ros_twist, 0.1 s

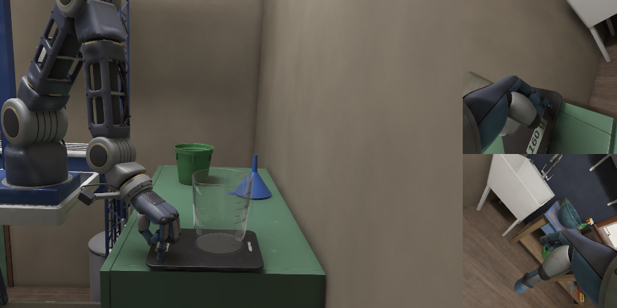R 631 96 272, 0 0 -100, 100 0 0, 81, tips 13 -10 103, 18 89 104, 3 90 105, -11 90 102. L 503 488 29, 10 15 -98, -52 -83 -18, 0, tips 18 -37 68, 15 -38 104, 5 -37 63, -8 -34 56. Camera 1158 568 363, -98 6 -21, 5 100 5

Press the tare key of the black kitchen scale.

right_twist: {linear: {x: 0.003, y: 0.000, z: -0.002}, angular: {x: 0.00, y: 0.00, z: 0.00}}
right_gripper: {position: 0.081}
right_thumb: {thumb_x: 0.000, thumb_y: 0.000, thumb_z: 0.000}
right_index: {index_x: 0.000, index_y: 0.000, index_z: 0.000}
right_middle: {middle_x: 0.000, middle_y: 0.000, middle_z: 0.000}
right_ring: {ring_x: 0.000, ring_y: 0.000, ring_z: 0.000}
left_twist: {linear: {x: 0.001, y: -0.009, z: 0.059}, angular: {x: 0.00, y: 0.00, z: 0.00}}
left_gripper: {position: 0.000}
left_thumb: {thumb_x: 0.000, thumb_y: 0.000, thumb_z: 0.000}
left_index: {index_x: 0.000, index_y: 0.000, index_z: 0.000}
left_middle: {middle_x: 0.000, middle_y: 0.000, middle_z: 0.000}
left_ring: {ring_x: 0.000, ring_y: 0.000, ring_z: 0.000}
